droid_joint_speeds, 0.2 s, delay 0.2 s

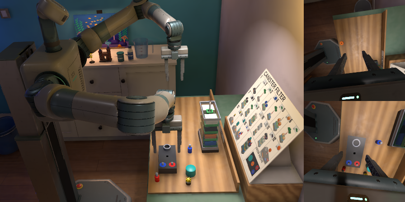R joints 104 36 -118 120 -90 67 -9, 513 -168 889, 0 0 -100, 100 -1 0, 92. L joints 114 40 -108 109 107 -83 -24, 566 200 1049, 0 0 -100, 100 1 0, 63. Torso joints 695. Base. Camera 513 -1119 1720, -5 85 -52, 100 2 -5

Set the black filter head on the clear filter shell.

[-0.14, -0.04, -0.04, -0.06, -0.14, -0.07, 0.03, 0.28, 0.00, 0.00, 0.00, 0.00, 0.00, 0.00, 0.00, 0.51, 0.000, 0.000, 0.000, 0.00]
